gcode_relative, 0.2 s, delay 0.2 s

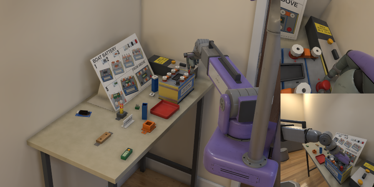R 473 -570 125, 0 0 -100, 64 -77 0, 0, tips 15 34 122, 15 66 122, 7 33 70, -8 29 65, -17 31 56. Base. Camera -220 1504 1245, 37 -78 -50, -90 -44 0

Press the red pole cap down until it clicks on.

G91 G1 X0.4 Y-0.8 Z5.0 A0.0 B0.0 C0.0 S8.1
M100 (thumb) -0.1 -5.5 0.0
M100 (index) 0.1 1.4 0.0
M100 (middle) 0.0 2.7 4.6
M100 (ring) 0.0 0.1 6.1
M100 (little) -0.4 -1.0 4.5
